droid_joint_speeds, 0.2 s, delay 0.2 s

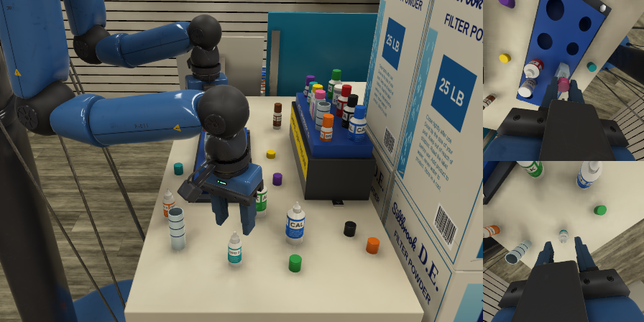R joints 30 -11 114 9 -102 -77, 350 -334 103, 10 11 -99, 75 -66 0, 44. L joints -34 -4 111 0 -107 -53, 353 33 122, 0 0 -100, -100 -6 0, 24. Torso joints 845. Base. Camera 235 -916 566, 18 85 -50, 98 -20 1

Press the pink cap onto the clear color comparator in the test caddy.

[0.00, -0.01, -0.04, 0.00, 0.05, 0.00, 0.54, 0.02, 0.01, -0.08, 0.00, 0.07, -0.02, 0.99, 0.000, 0.000, 0.000, 0.00]
